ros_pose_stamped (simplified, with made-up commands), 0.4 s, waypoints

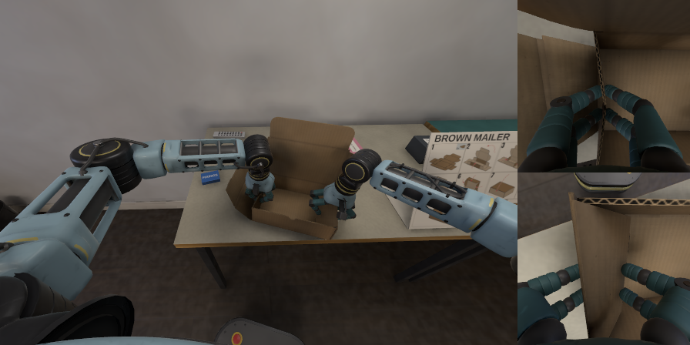R 500 -110 27, 0 12 -99, 1 99 12, 39, tips 19 -28 112, 19 28 112, -19 28 112, -19 -28 112. L 501 109 46, 17 -1 -98, -2 -100 0, 0, tips 19 6 131, 19 -7 130, -19 -7 129, -19 6 129. Base. Camera 130 20 553, 67 18 -72, 25 -97 0
right_pose: {position: {x: 0.4997, y: -0.1099, z: 0.0270}, orientation: {x: 0.007, y: 0.998, z: 0.061, w: 0.002}}
right_gripper: {position: 0.0392}
right_thumb: {thumb_x: 0.0186, thumb_y: -0.0276, thumb_z: 0.1119}
right_index: {index_x: 0.0186, index_y: 0.0277, index_z: 0.1120}
right_middle: {middle_x: -0.0186, middle_y: 0.0280, middle_z: 0.1122}
right_ring: {ring_x: -0.0186, ring_y: -0.0280, ring_z: 0.1122}
left_pose: {position: {x: 0.5009, y: 0.1094, z: 0.0456}, orientation: {x: 0.996, y: -0.008, z: 0.087, w: 0.003}}
left_gripper: {position: 0.0000}
left_thumb: {thumb_x: 0.0191, thumb_y: 0.0063, thumb_z: 0.1310}
left_index: {index_x: 0.0186, index_y: -0.0068, index_z: 0.1296}
left_middle: {middle_x: -0.0186, middle_y: -0.0073, middle_z: 0.1291}
left_ring: {ring_x: -0.0186, ring_y: 0.0063, ring_z: 0.1290}
base: {forward: 0.0000, left: 0.0000, turn_left: 0.000}

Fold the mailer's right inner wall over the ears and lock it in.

right_pose: {position: {x: 0.4993, y: -0.1110, z: 0.0237}, orientation: {x: 0.008, y: 0.999, z: 0.052, w: 0.002}}
right_gripper: {position: 0.0385}
right_thumb: {thumb_x: 0.0186, thumb_y: -0.0280, thumb_z: 0.1117}
right_index: {index_x: 0.0186, index_y: 0.0287, index_z: 0.1122}
right_middle: {middle_x: -0.0186, middle_y: 0.0281, middle_z: 0.1125}
right_ring: {ring_x: -0.0186, ring_y: -0.0265, ring_z: 0.1108}
left_pose: {position: {x: 0.5006, y: 0.1095, z: 0.0401}, orientation: {x: 0.996, y: -0.008, z: 0.084, w: 0.002}}
left_thumb: {thumb_x: 0.0187, thumb_y: -0.0084, thumb_z: 0.1236}
left_index: {index_x: 0.0186, index_y: 0.0093, index_z: 0.1217}
left_middle: {middle_x: -0.0186, middle_y: 0.0091, middle_z: 0.1204}
left_ring: {ring_x: -0.0186, ring_y: -0.0097, ring_z: 0.1204}
base: {forward: 0.0001, left: -0.0002, turn_left: 0.000}
